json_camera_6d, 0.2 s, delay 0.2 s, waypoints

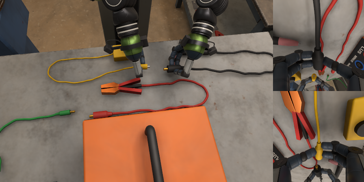R 14 -78 644, 23 48 85, -8 -86 51, 9, tips 0 -13 127, 12 14 131, -12 14 131. L 128 -70 648, -40 59 70, 4 77 -63, 18, tips 0 16 128, 12 -19 130, -12 -18 130. Base. Camera 617, 3 -39 -92
{"right": {"position": [0.014, -0.078, 0.644], "rotation": [-0.970, 0.188, 0.155, -0.084, -0.857, 0.509], "gripper": 0.009, "thumb": [0.000, -0.013, 0.127], "index": [0.012, 0.014, 0.131], "middle": [-0.012, 0.014, 0.131]}, "left": {"position": [0.128, -0.070, 0.648], "rotation": [0.917, 0.225, 0.330, 0.038, 0.774, -0.632], "gripper": 0.018, "thumb": [0.000, 0.016, 0.128], "index": [0.012, -0.019, 0.130], "middle": [-0.012, -0.018, 0.130]}, "base": [0.000, 0.000, 0.000]}

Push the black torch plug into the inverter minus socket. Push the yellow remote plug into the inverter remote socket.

{"right": {"position": [-0.138, -0.054, 0.558], "rotation": [-0.932, -0.146, 0.332, 0.336, -0.690, 0.641], "gripper": 0.000, "thumb": [0.000, 0.004, 0.117], "index": [0.012, -0.002, 0.121], "middle": [-0.012, -0.002, 0.121]}, "left": {"position": [0.099, -0.042, 0.590], "rotation": [0.928, 0.057, 0.368, 0.303, 0.460, -0.834], "gripper": 0.004, "thumb": [0.000, -0.001, 0.117], "index": [0.012, -0.002, 0.122], "middle": [-0.012, -0.003, 0.123]}, "base": [-0.001, -0.001, 0.000]}
